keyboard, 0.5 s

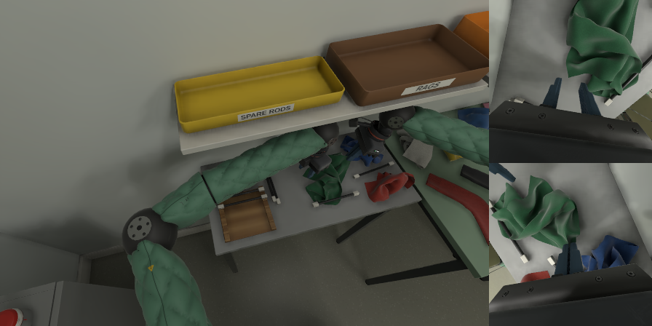R 363 700 453, -30 95 -6, 4 8 100, 2. L 198 701 400, 0 100 0, 53 0 -85, 34. Base. Camera 748, -2 85 52, 100 3 0

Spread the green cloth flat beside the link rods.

R> x2 L> d8 f10 q8
